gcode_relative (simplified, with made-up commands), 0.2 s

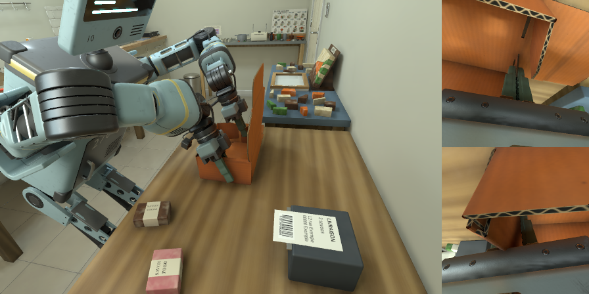R 548 -109 25, 48 -15 -86, 4 99 -15, 18. L 558 117 45, 40 -1 -92, 3 100 0, 2. Base. Camera 660 -635 438, -21 83 -51, 97 22 -5

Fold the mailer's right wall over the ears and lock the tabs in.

T1 G91 G1 X0.0 Y0.0 Z0.0 A0.0 B0.0 C0.0 S9.8
T2 G91 G1 X-0.6 Y0.2 Z0.0 A0.3 B-0.1 C0.0 S42.1
